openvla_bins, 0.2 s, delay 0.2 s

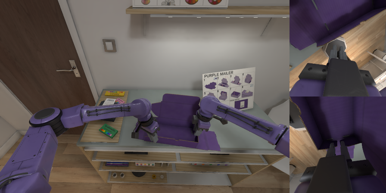R 290 195 663, 0 76 65, 17 -64 75, 21. L 47 217 607, 31 81 50, 67 19 -72, 10. Base. Head 14 41. Camera 1466, 0 -76 -65

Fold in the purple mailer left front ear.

128 128 128 128 128 128 59 119 130 127 117 107 99 0 128 128 128 128 128
